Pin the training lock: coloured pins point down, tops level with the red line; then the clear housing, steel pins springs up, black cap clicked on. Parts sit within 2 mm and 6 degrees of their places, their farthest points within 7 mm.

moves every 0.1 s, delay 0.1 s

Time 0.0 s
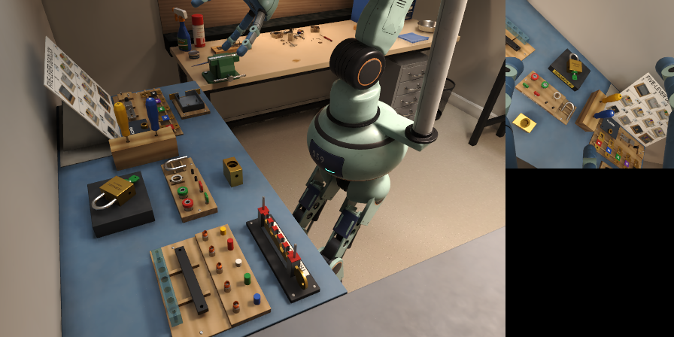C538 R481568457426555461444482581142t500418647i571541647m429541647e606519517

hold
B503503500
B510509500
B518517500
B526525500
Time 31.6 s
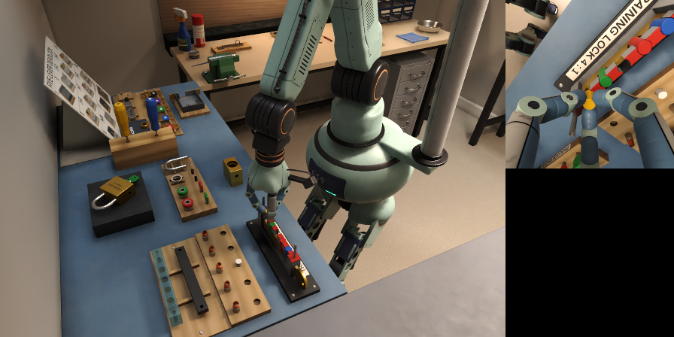C538 R507652401500600501421501439010t500487646i511506646m488506646e540523446

Rt500497500i503502500m497502500
Rt500497500i503502500m497502500
hold
Rt500498500i503502500
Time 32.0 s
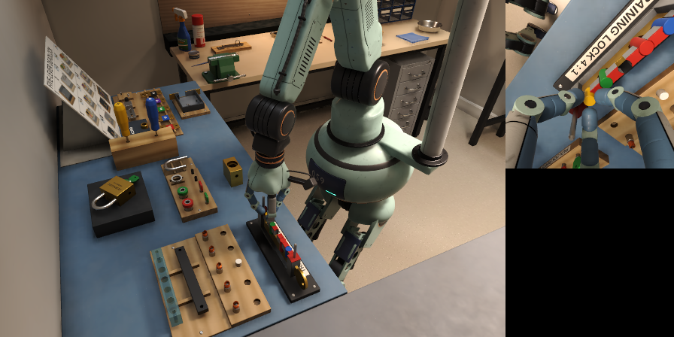C538 R507652401500600501421501439015t500484646i513508647m486508646e540523447

Ri502501500
hold
hold
R500493500t500496501i504502500m496502501
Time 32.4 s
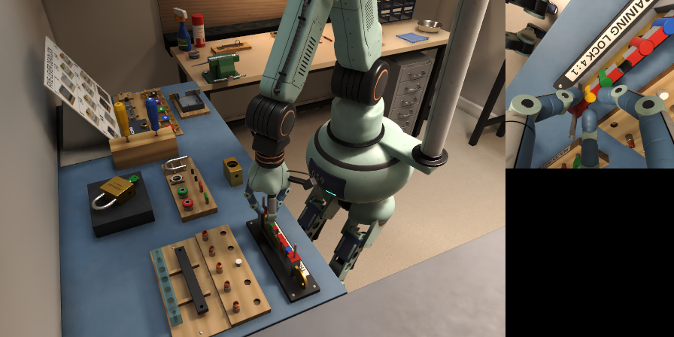C538 R507652401500600501421501439019t500482646i515509647m485509646e540523447

R499485499
R496476493500502500500t500497500
R490472486500504500500
R483483475500507500500
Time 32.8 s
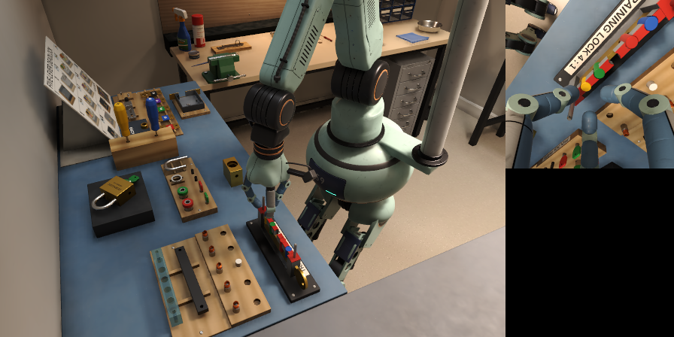C538 R506644399500600501419500441027t500478647i519511647m481511647e542521449

R476498465500510500500
R474513463500511500500
R477524467499510500500
R482533474499508500500
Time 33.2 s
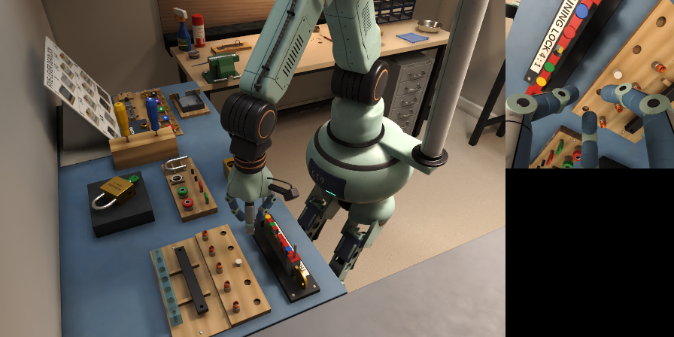C538 R496645385500600501412501453028t500478646i519511647m481511647e536526441

R487536481499505501500
R491530487499503501500
R495519493499502501500
R498509497
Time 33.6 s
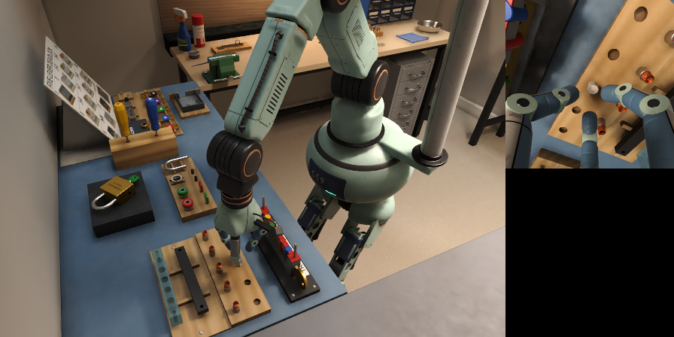C538 R491658377500600500409500459028t500478646i519511647m481511647e528536431

hold
hold
hold
R500506501t500501500i498499499m503499499
R500511501t500504498i493496497m507496497
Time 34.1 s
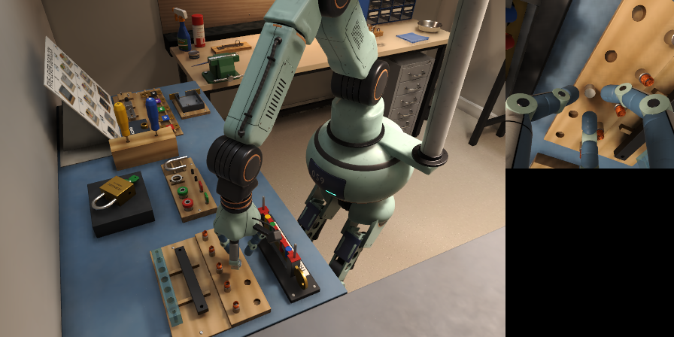C538 R490659377500600500408500460028t500478646i519511647m481511647e528537429

R500513500t500501500i498499499m502499499
R500511500t500503499i496498498m504497498
R500507500t500504499i495497498m506497498
Rt500499501i501501501m500500501
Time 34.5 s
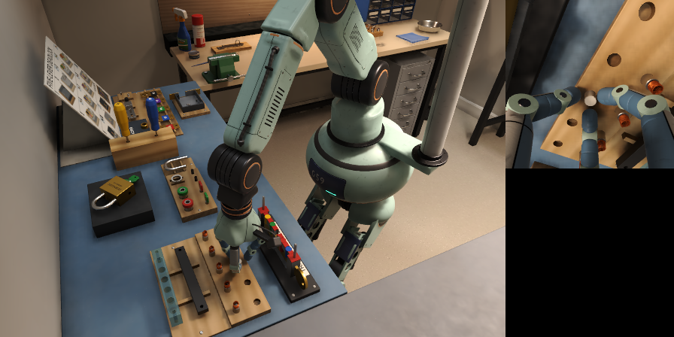C538 R490665377500600500408500460018t500481645i515509644m486508645e526540427

Rt500501500i498499500m502499500
Rt500499501i502501502m498501501
Rt500503499i497498499m504498499
Rt500503501i499499502m501499502
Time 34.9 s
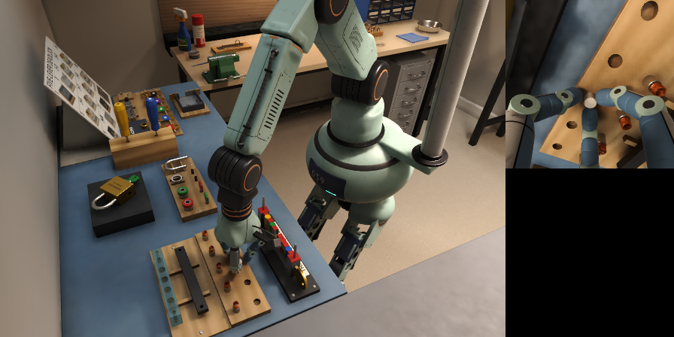C538 R490665377500600500408500460016t500482646i514508645m487507645e526540427

Rm501499502
Rt500503501i498499501m502499501
Rt500504500i496498500m504498500
Rt500501500i499499500m501500500
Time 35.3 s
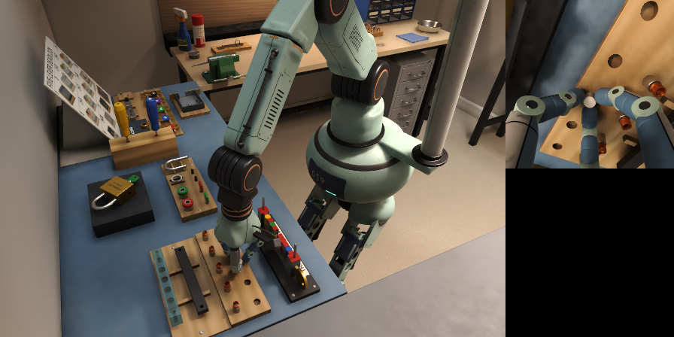C538 R490665377500600500408500460012t500485647i513507647m489506647e526540427

Rt500503498i495497497m505497497
Rt500506496i491494494m509494494
Rm509495495
R500499500i493496496
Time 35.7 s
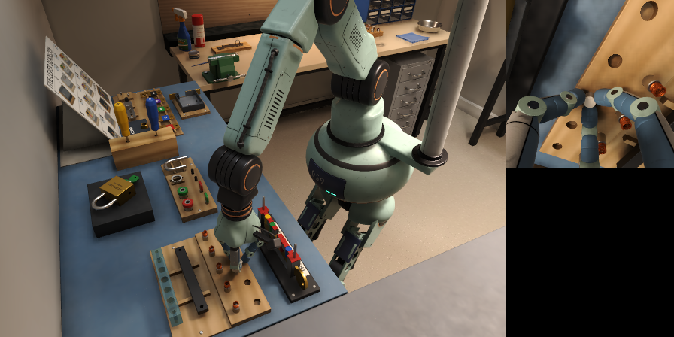C538 R490665377500600500408500460009t500486646i511507646m490505646e526540427

R500492500m508496496
R501482500t500506498
R504468502
R508458505
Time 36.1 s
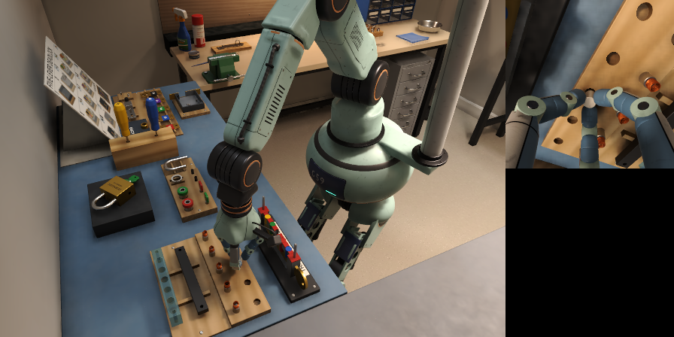C538 R491659377500600500408500460009t500486646i511507646m490505646e529536431

R519459511
R530466517
R537478521
R540490522
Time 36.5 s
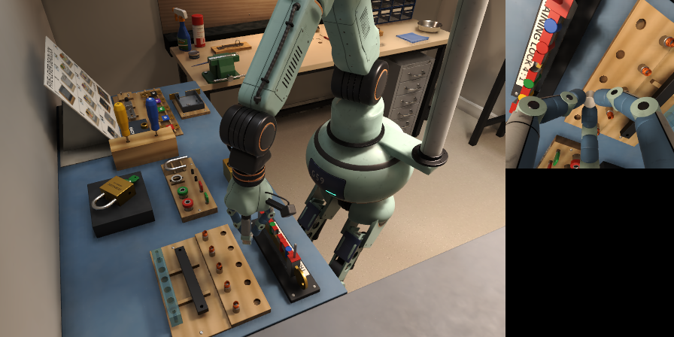C538 R500643383499600499408499460009t500487646i511507646m490506646e539525442

R531497517
R521500511
R510501506
hold
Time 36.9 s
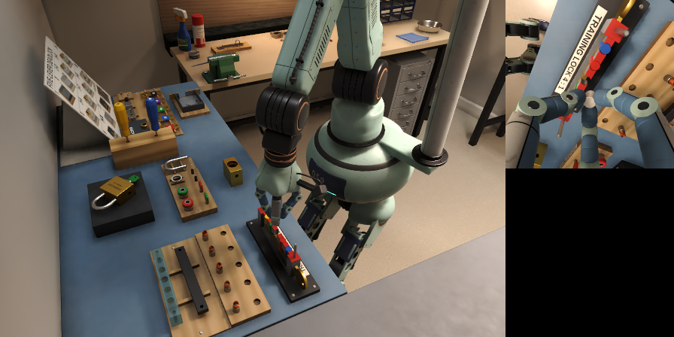C538 R512642389499600500408499460009t500487646i511507646m490506646e544521447

hold
hold
R499507499501500496500
R498514499502500494500
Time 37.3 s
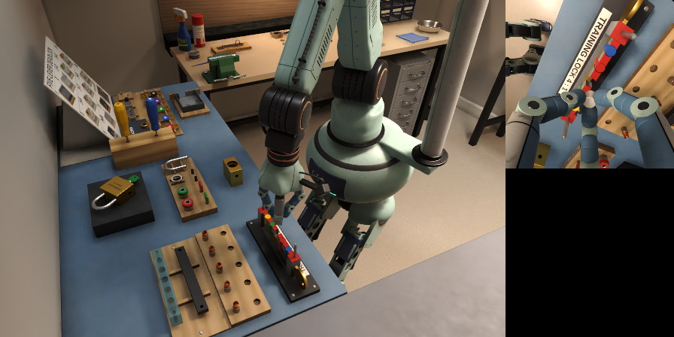C538 R512642389500600500408500460009t500487646i511507646m490506646e543522446

R497519499502500493500
R498519499502500494500
R499514500
R500509500t500504498i495496497m506497497
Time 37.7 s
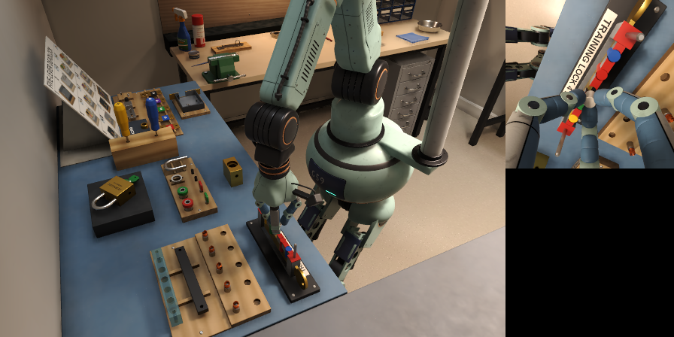C538 R512650389509599503409510460009t500487646i511507646m490506646e538526440

R500505500t500501499i498499499m502499499
R500502500t500499500i501501500m499501500
Rt500497500i503502500m497502500
Rt500496500i503502500m497502500
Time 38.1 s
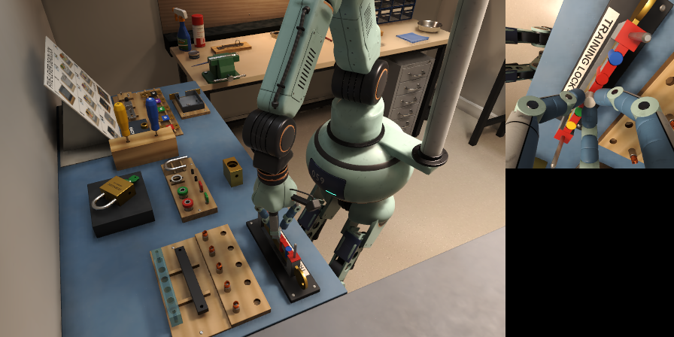C538 R512652389509600503409510460011t500485646i512507646m489506647e537527439

hold
Rt500499500m497502500
Ri501500500m497502500
Ri501500500
